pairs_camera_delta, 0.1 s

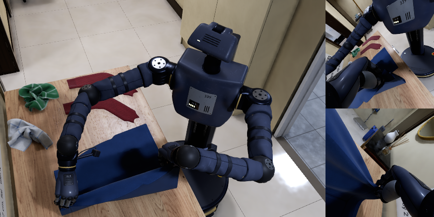R -341 346 1155, -27 77 58, 31 63 -71, 1, tips 15 31 124, 21 47 125, 2 46 125, -13 47 121, -28 49 109. L 39 202 1177, -6 67 74, 38 70 -60, 0, tips 14 -41 124, 22 -54 126, 3 -53 127, -13 -48 121, -28 -49 109. Base. Camera 2046, 6 -67 -74

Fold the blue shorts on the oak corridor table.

R: position x=-1 y=-5 z=+1 rotation rx=+0.1 ry=-0.3 rz=-0.1 grip=-1 thumb thumb_x=+4 thumb_y=+30 thumb_z=-12 index index_x=-2 index_y=-17 index_z=-9 middle middle_x=+2 middle_y=-8 middle_z=-4 ring ring_x=+0 ring_y=+0 ring_z=+0 little little_x=+0 little_y=+1 little_z=+0 | L: position x=-3 y=-8 z=+3 rotation rx=+0.2 ry=-0.1 rz=+0.0 thumb thumb_x=+5 thumb_y=-33 thumb_z=-16 index index_x=-3 index_y=+19 index_z=-9 middle middle_x=+1 middle_y=+12 middle_z=-6 ring ring_x=+0 ring_y=+0 ring_z=+1 little little_x=+0 little_y=+0 little_z=+0 | base forward=+0 left=+0 turn_left=+0.0
